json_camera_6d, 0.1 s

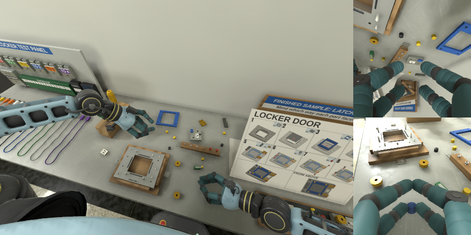R 101 248 520, -77 -6 63, 51 -67 55, 0, tips 18 -6 130, 19 7 130, -19 12 131, -19 -13 131. L -114 38 554, 62 38 68, -23 -75 62, 21, tips 19 18 131, 19 -19 131, -19 -18 131, -19 18 131. Base. Camera 614, 0 -63 -77
{"right": {"position": [0.101, 0.248, 0.520], "rotation": [-0.387, -0.743, -0.546, 0.507, -0.666, 0.548], "gripper": 0.000, "thumb": [0.018, -0.006, 0.130], "index": [0.019, 0.007, 0.130], "middle": [-0.019, 0.012, 0.131], "ring": [-0.019, -0.013, 0.131]}, "left": {"position": [-0.114, 0.038, 0.554], "rotation": [-0.748, 0.541, 0.385, -0.225, -0.752, 0.619], "gripper": 0.021, "thumb": [0.019, 0.018, 0.131], "index": [0.019, -0.019, 0.131], "middle": [-0.019, -0.018, 0.131], "ring": [-0.019, 0.018, 0.131]}, "base": [0.000, 0.000, 0.000]}

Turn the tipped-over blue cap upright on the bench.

{"right": {"position": [0.104, 0.252, 0.519], "rotation": [-0.289, -0.768, -0.571, 0.628, -0.602, 0.492], "gripper": 0.000, "thumb": [0.018, -0.004, 0.129], "index": [0.019, 0.003, 0.129], "middle": [-0.019, 0.006, 0.129], "ring": [-0.019, -0.008, 0.129]}, "left": {"position": [-0.114, 0.039, 0.554], "rotation": [-0.748, 0.540, 0.385, -0.225, -0.753, 0.618], "gripper": 0.021, "thumb": [0.019, 0.018, 0.131], "index": [0.019, -0.019, 0.131], "middle": [-0.019, -0.018, 0.131], "ring": [-0.019, 0.018, 0.131]}, "base": [0.000, 0.000, 0.000]}
